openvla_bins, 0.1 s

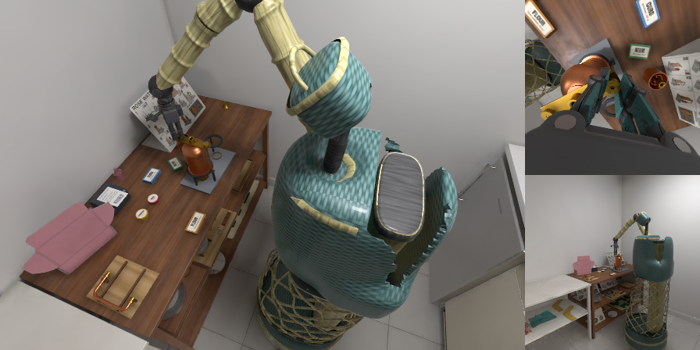R -370 -179 1178, 2 63 78, -41 -71 58, 21. Base. Camera 1091, -1 -62 -78

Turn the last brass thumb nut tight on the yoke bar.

128 128 128 128 128 128 81 128 128 128
